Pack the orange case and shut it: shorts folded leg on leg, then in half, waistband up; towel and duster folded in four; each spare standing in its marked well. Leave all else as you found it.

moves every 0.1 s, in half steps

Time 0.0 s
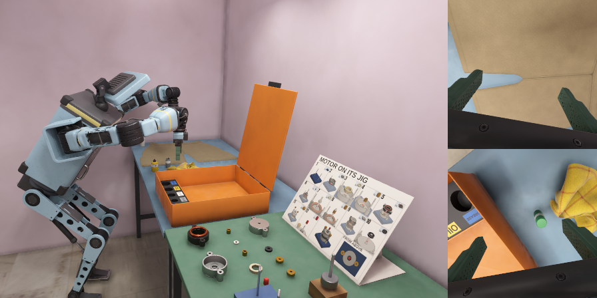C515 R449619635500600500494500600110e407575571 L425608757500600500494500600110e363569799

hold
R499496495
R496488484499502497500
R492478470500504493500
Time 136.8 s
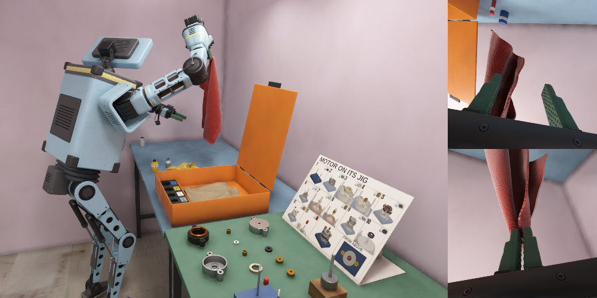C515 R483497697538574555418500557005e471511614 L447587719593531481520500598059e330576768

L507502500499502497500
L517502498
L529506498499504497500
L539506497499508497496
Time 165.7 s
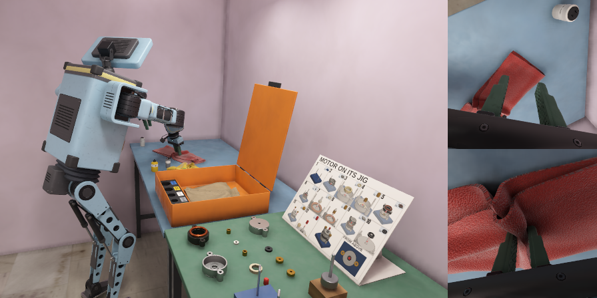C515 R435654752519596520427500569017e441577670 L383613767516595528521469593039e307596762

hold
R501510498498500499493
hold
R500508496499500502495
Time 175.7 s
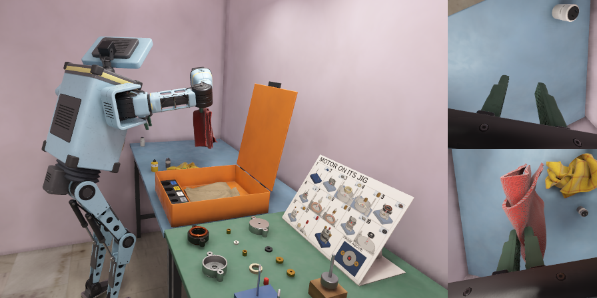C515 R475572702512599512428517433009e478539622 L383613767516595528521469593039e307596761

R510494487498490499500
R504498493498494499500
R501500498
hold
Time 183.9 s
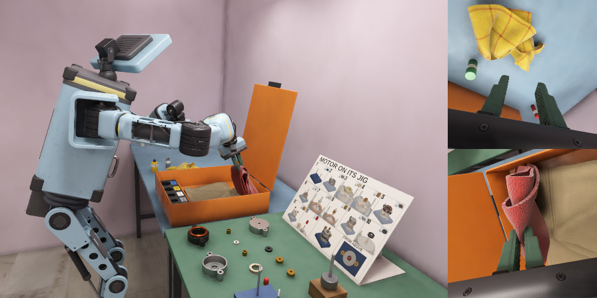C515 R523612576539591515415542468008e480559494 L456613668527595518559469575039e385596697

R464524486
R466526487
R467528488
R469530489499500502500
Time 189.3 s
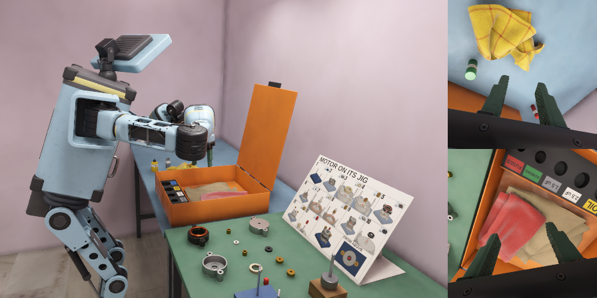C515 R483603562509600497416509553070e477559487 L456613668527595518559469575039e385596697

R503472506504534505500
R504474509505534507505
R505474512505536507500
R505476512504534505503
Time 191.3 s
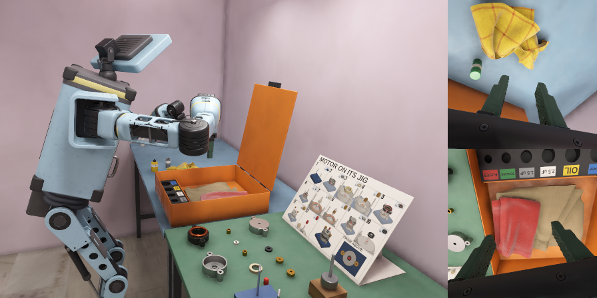C515 R484593566500600500449500586081e479556490 L457614666526595514563472572039e385596697

L499506477493520505500e501492505
L500506472491522504500e502492504
L499508469490524506500e502494504
L498508464487528506500e502492504
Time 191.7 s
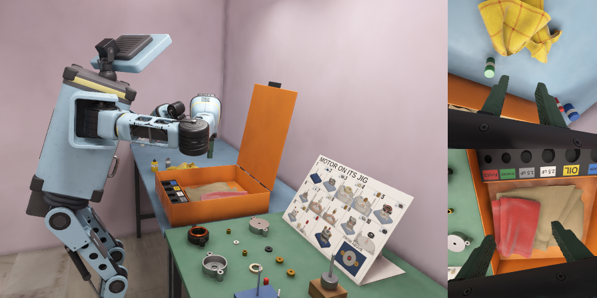C515 R484593566500600500449500586081e479556490 L456615660524597504575478562039e386594698

L496508459485530505500e501490505
L494506458483532506500e500490507
L492504454478534506500e500490507
L489502450476534505500e500488507
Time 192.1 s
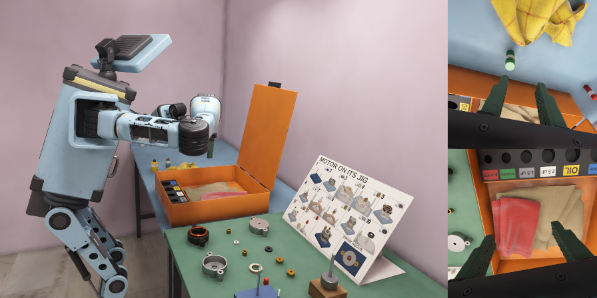C515 R484594566500600500449500586081e479556490 L455617651519597486589489545039e386592699

L487500446475534504500e502486508
L485496445473536503500e502486508
L485492445471536502500e502486508
L484486443468534500500e500484507
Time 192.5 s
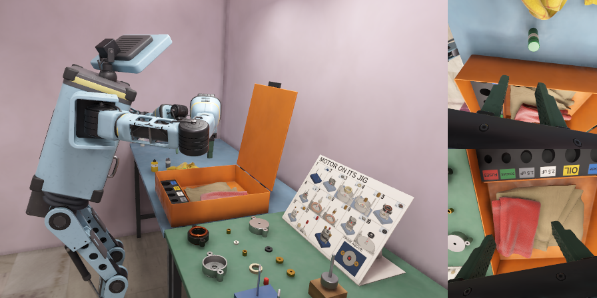C515 R484593566500600500449500586081e479556490 L452616639510593464598498521039e387589700

L484480443465532501500e500482507
L485474445462530499500e500482507
L487468446460526498500e500482509
L489462450458522497500e500484509
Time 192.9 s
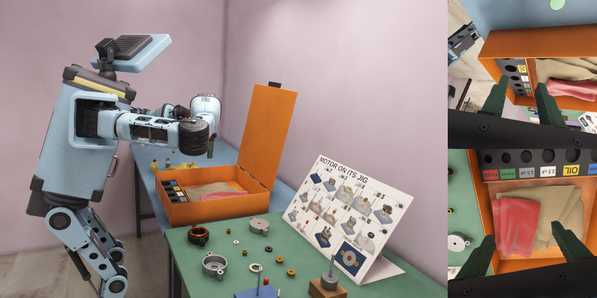C515 R484594566500600500449500586081e479556490 L449611627500579439600500499039e387585702

L495454453456518493500e500482509
L500450459455514490500e499482511
L510446467455508490500e499480511
L518442473455502490500e498480508
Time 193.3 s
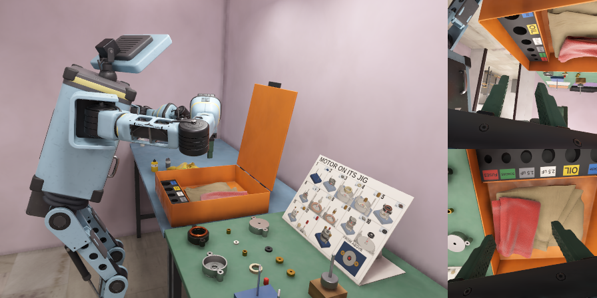C515 R484594566500600500449500586081e479556490 L449600618496555416599491490039e387581704

L527438481456496489500e498480508
L536440489456488489500e497480510
L547442499459482488500e495482509
L556442511463476488500e495480509
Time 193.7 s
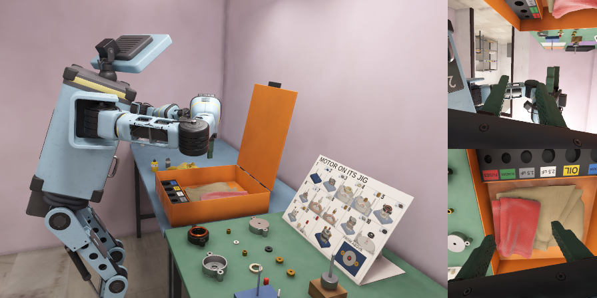C515 R484594566500600500449500586081e479556490 L457587615507526404598481501039e387576706

L563448522466470487500e495478509
L571458533471464490500e492480509
L577464546475460491500e493480508
L582474558481458494500e493480508
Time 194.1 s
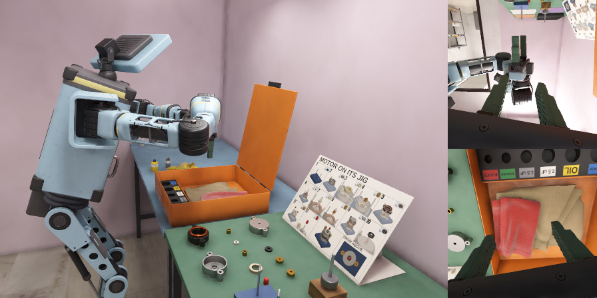C515 R484593566500600500449500586081e479556490 L472578622532503405592476531039e386572708

L583486568486454497500e493482508
L583496580491450500500e493482508
L583510589497446501500e493482508
L583522593507444504500e497484505
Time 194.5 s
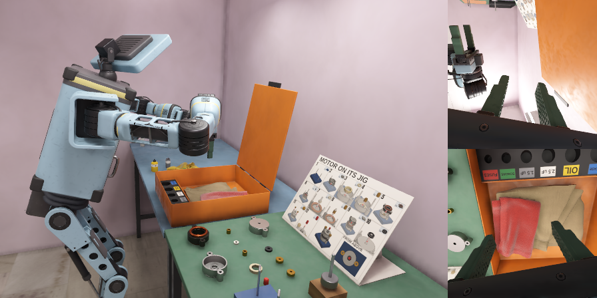C515 R484593566500600500449500586081e479556490 L490577639564496423574478563039e385567709

L581538597517444507500e502486501
L572548592526446510500e508490498
L559558582532452516500
L544566569536462521500e515498495
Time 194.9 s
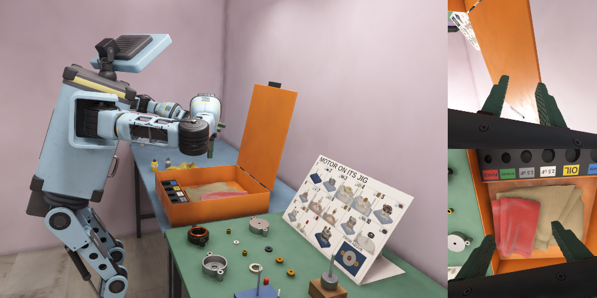C515 R484594566500600500449500586081e479556490 L505587659588513454548469582039e386565709

L530566561537468524500
L514572552538474531500e517498494
L502572549538480533500e517496494
L491570543536488537500e517494494
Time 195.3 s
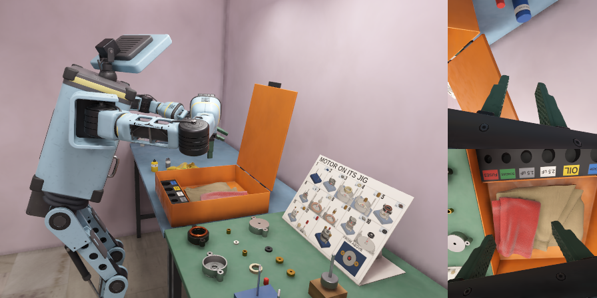C515 R484594566500600500449500586081e479556490 L509602671588542479540455580039e390564708

L482564540535492539500e516494493
L471560539532496541500e513494494
L464548539529500542500e509490496
L458540538526504540500e508488498
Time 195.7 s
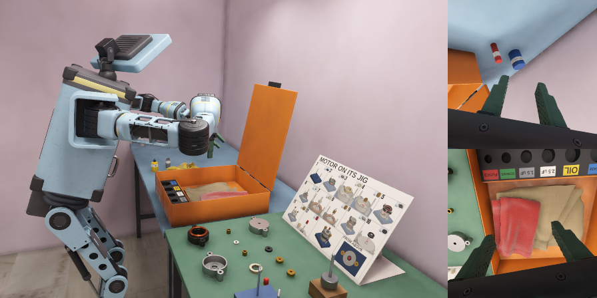C515 R484593566500600500449500586081e479556490 L503615680572569495552451570039e392563706

L454530536524506539500e504488500
L451520537519506539500e504486500
L449516533515508538500e502488501
L448508530514510536500
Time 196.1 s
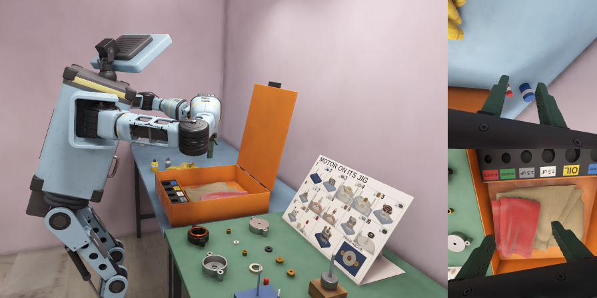C515 R484593566500600500449500586081e479556490 L493620687550587503569458560039e393560707

L447504525511512534500
L450498520507512532500
L453496517504512530500
L456496512502514529500
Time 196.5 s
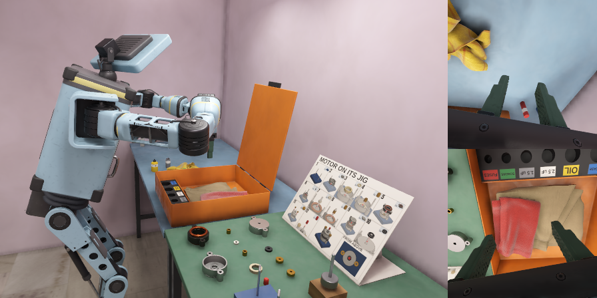C515 R484593566500600500449500586081e479556490 L482620692528596504582473551039e392557707

L458492508501514526500
L462492506501512523500
L465492505500510521500
L470490504497510517500
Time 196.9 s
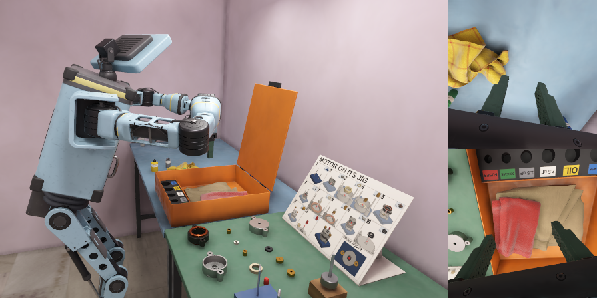C515 R484593566500600500449500586081e479556490 L473618693511599503590488542039e392555707

L473490503498510515500
L478492501498508512500
L483494502499506511500
L487494502498504508500
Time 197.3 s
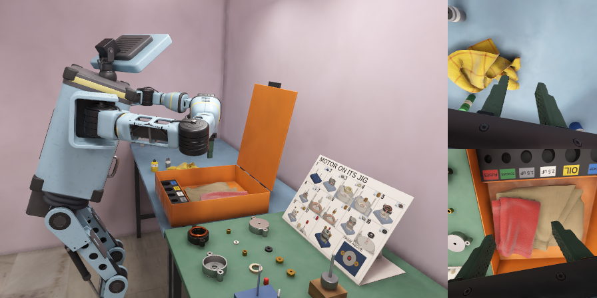C515 R484593566500600500449500586081e479556490 L468616694502600501593498537039e392554707

L491496500
L496498500499502502500
hold
hold
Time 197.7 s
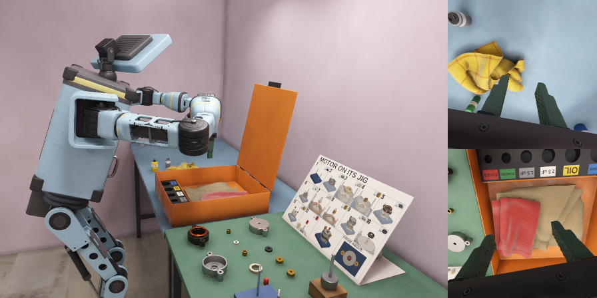C515 R484593566500600500449500586081e479556490 L467616694500600500594500535039e392554708

L501508498
L501518498
L501528498
L503536499
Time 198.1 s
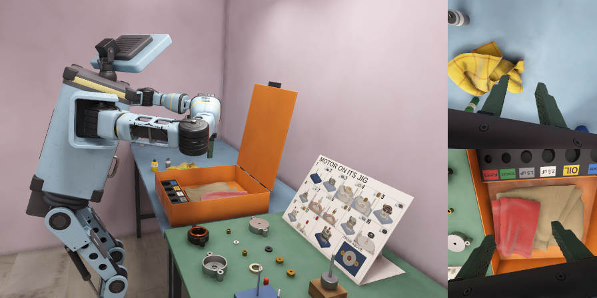C515 R484593566500600500449500586081e479556490 L467619693500600500594500535039e392556707

L504544498
L502552497
L502552497
L502552497500498500500
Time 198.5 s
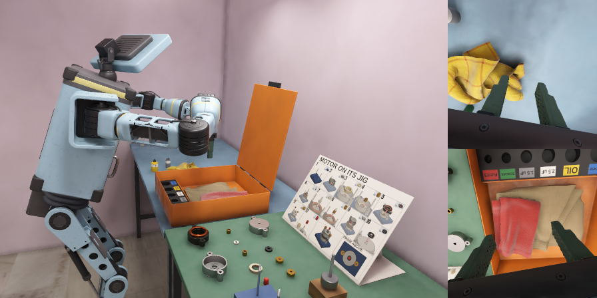C515 R484593566500600500449500586081e479556490 L468630693500600500594500535039e394560706

L503546499
L503540499
L501530498
L501522498
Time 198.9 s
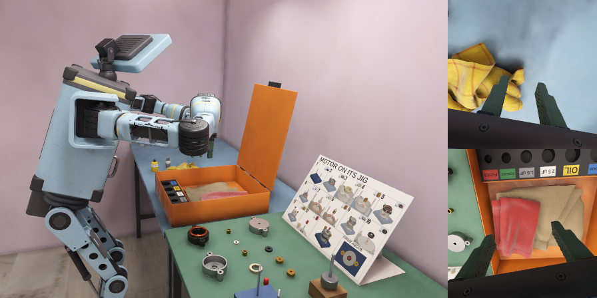C515 R484593566500600500449500586081e479556490 L468638692500600500593500536039e395564705

hold
L500504500
hold
hold
L499504497500504500500
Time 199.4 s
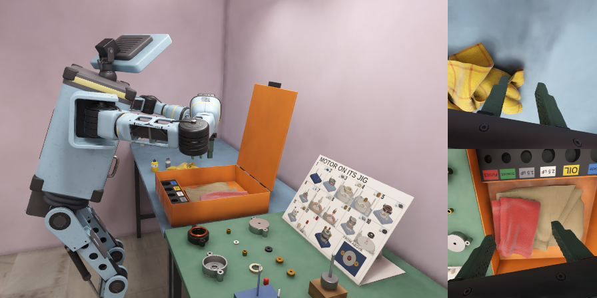C515 R484593566500600500449500586081e479556490 L468640692500600500593500536039e395565705

L500508496500508500500
L500514496500512500500
L500518496501516498496
L500522493501520498500
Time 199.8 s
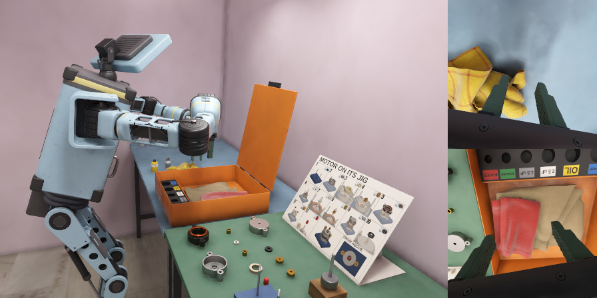C515 R484593566500600500449500586081e479556490 L468643692500600500596500528039e396566704

L500524493500522500495
L500526496500518500500
L501526498500514500500
L500526500
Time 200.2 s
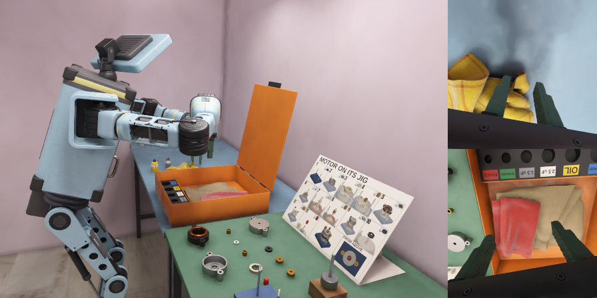C515 R484593566500600500449500586081e479556490 L468649691500600500599500514034e397569703

L500526500e507506495
L500524500
L502520501
L500516500
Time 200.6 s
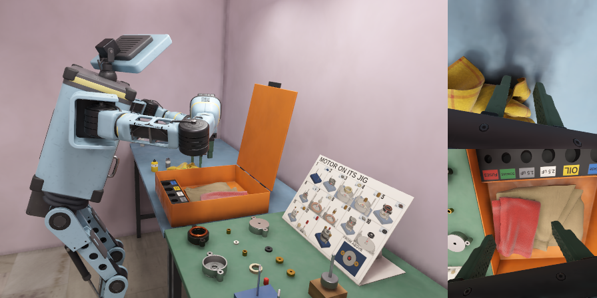C515 R484593566500600500449500586081e479556490 L468654691500600500599500513034e398571702

L500510500
hold
L500502500
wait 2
L500500500500500500497
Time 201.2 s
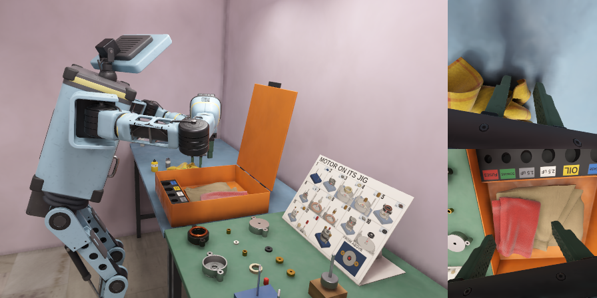C515 R484593566500600500449500586081e479556490 L468655691500600500599500514034e398571702

hold
L500500500500500500493
L499500502
L499500502500500500490
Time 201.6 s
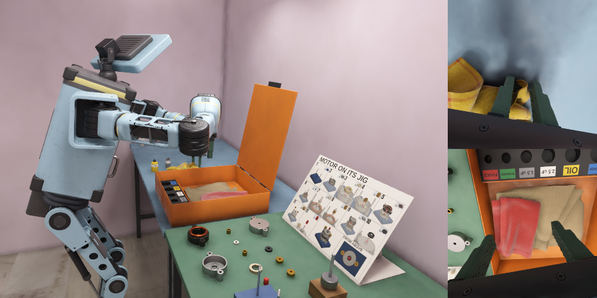C515 R484593566500600500449500586081e479556490 L468655691500600500599500514025e398571702

L499500502500500500490
L499500502500500500494
L498500503
L498500503500500500497
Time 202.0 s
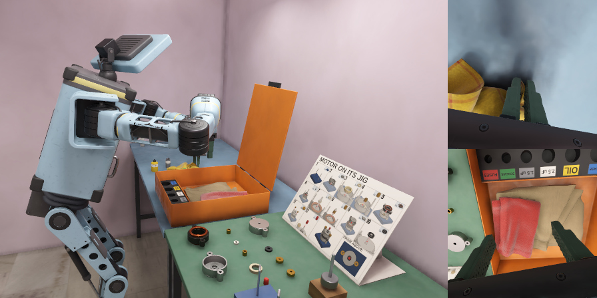C515 R484593566500600500449500586081e479556490 L468655691500600500599500514007e398571702

hold
hold
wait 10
L501500503
hold
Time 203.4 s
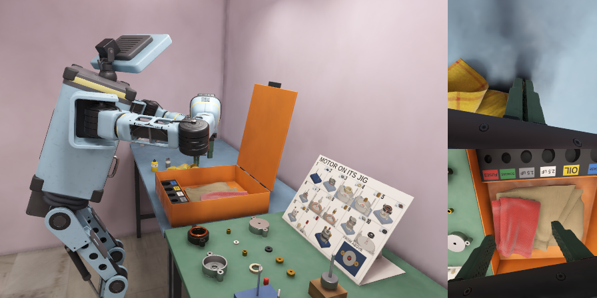C515 R484593566500600500449500586081e479556490 L468655692500600500599500514003e397571702

L500500500
hold
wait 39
L500492500
L500482500500498500500
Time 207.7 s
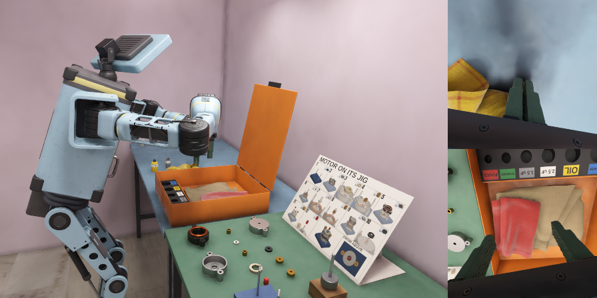C515 R484593566500600500449500586081e479556490 L468654692500600500599500514003e397571702

L498470499500496500500
L498462496500494500500
L498454496502492501500
L494450494501490503500
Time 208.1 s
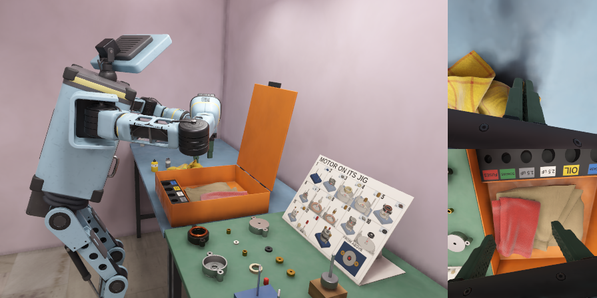C515 R484593566500600500449500586081e479556490 L467645691500600501598500519003e396568704

L493446489500488500500
L492446486500488500500e490472510
L488446484500488500500e490470510
L485448482499488502500
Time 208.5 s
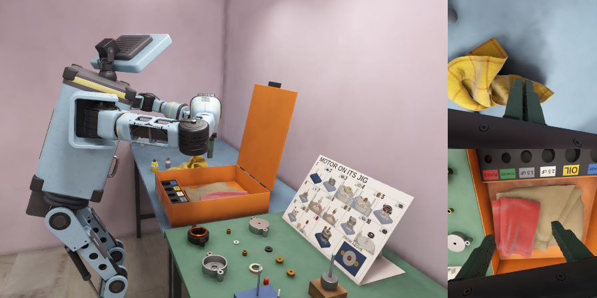C515 R484593566500600500449500586081e479556490 L465633688500600501596500528003e393562706

L485450482499486502500
L488448481500486500500
L488448481500488500500
L488448484499488502500
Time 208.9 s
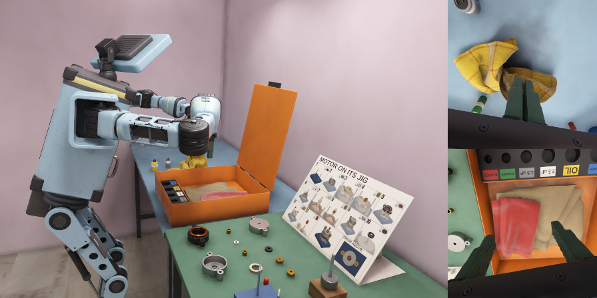C515 R484593566500600500449500586081e479556490 L462622684500600501593500537003e391558708

L491448488499488502500
L495448493500488500500
L498448496497486498500
L499446497495482497500e490474506
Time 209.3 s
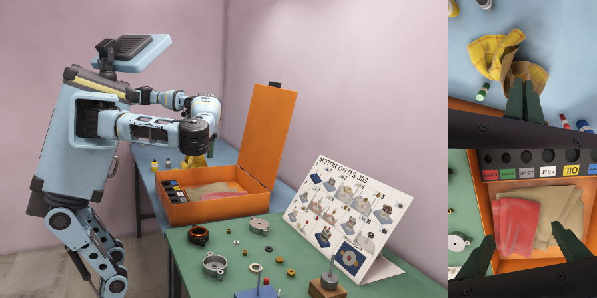C515 R484593566500600500449500586081e479556490 L461610682501600499589500546003e389554709

L500446500495482497500
L500444500493482496500
L500444500493482496500
L501446503494482494500
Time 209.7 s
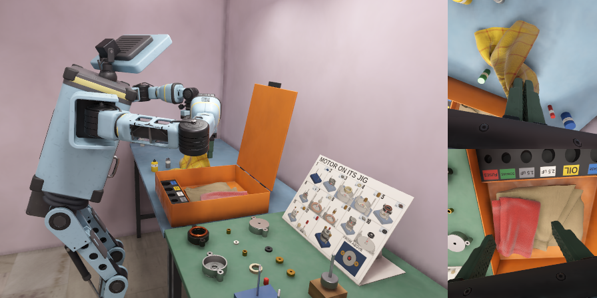C515 R484593566500600500449500586081e479556490 L461598682504600495581499558003e387549710

L501446503494482494500
L498444503493480496500
L500442504495480497500
L501444503495482497500
